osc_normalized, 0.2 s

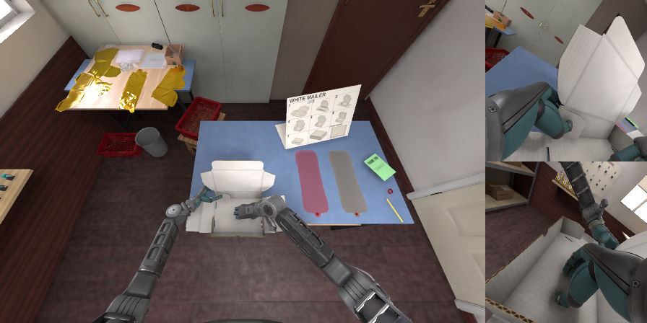R 330 -18 797, 0 -1 -100, 1 100 -1, 42, tips 15 19 124, 22 77 124, 4 75 124, -13 79 122. L 434 114 822, 0 -95 -32, -100 0 -1, 6, tips 16 -39 122, 21 -63 124, 4 -57 124, -13 -59 122. Base. Head 0 64. Camera 223 0 1639, 44 0 -90, 0 -100 0

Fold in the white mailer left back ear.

[0.000, 0.000, 0.000, 0.000, 0.000, 0.000, 0.03, 0.000, 0.000, 0.000, 0.000, 0.000, 0.000, 0.000, 0.000, 0.000, 0.000, 0.000, 0.000, -0.004, 0.015, 0.000, 0.000, 0.000, 0.000, 0.81, 0.000, 0.006, 0.000, 0.000, 0.000, 0.000, 0.000, -0.007, 0.000, 0.000, 0.000, 0.000, 0.000, 0.000, 0.000, 0.000, 0.000]
